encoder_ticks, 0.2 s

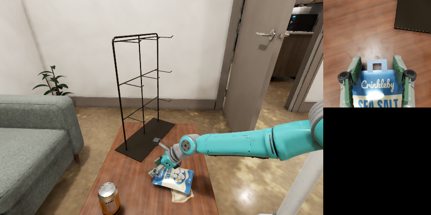R joints 33 21 41 26 -26 143, 892 -332 43, 62 -18 -76, -27 -96 0, 58. Camera 838 195 628, 4 -89 -46, -100 -5 0
2423,2292,2516,2342,1757,3676,58

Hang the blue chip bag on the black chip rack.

2421,2336,2413,2402,1808,3612,58
